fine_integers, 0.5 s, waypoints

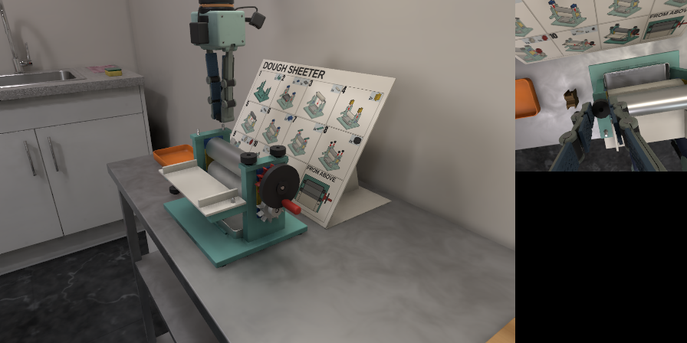R 505 252 999, -1 0 -100, 11 -99 0, 24. Base. Camera 186 -389 1171, 49 78 -40, 84 -54 -2
50532,25167,99906,-31367,-1740,100,2449,0,0,0

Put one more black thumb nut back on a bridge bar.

50573,25228,99446,-31329,-1854,38,0,-6,9,0
